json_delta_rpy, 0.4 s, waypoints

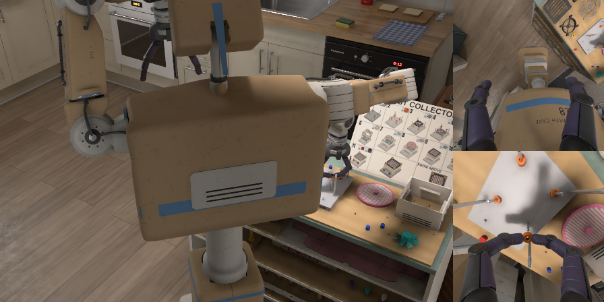R 304 -448 87, 0 1 -100, -17 -99 -1, 10, tips 0 -15 130, 0 12 130. L 274 72 558, 0 0 -100, 0 -100 0, 126, tips 0 75 146, 0 -74 147. Base. Camera -966 200 1148, 81 -18 -56, -23 -97 -2

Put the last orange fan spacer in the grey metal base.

{"right": {"position": {"x": 0.9, "y": -0.6, "z": -25.2}, "grip": 0.00, "thumb": {"thumb_x": 0.0, "thumb_y": 3.4, "thumb_z": -1.5}, "index": {"index_x": 0.0, "index_y": -5.1, "index_z": -2.4}}, "left": {"position": {"x": 0.3, "y": -0.1, "z": -0.1}}, "base": {"forward": 0.1, "left": 0.0, "turn_left": 0.0}}
